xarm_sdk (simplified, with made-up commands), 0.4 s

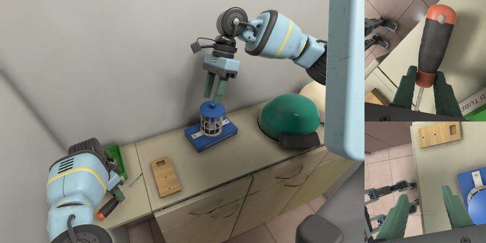R 531 -6 314, -16 41 -90, 96 -14 -24, 46. L 560 368 57, -24 -6 -97, 92 32 -25, 25. Base. Camera 176 323 690, 61 -37 -71, -57 -82 -6
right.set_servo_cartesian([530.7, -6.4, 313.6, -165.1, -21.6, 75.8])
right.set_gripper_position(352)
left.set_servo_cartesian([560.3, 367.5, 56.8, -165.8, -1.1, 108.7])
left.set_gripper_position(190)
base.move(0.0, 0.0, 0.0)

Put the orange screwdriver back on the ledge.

right.set_servo_cartesian([530.3, -6.5, 314.1, -165.0, -21.7, 75.9])
left.set_servo_cartesian([561.1, 372.7, 43.4, -166.8, -3.0, 112.0])
left.set_gripper_position(0)
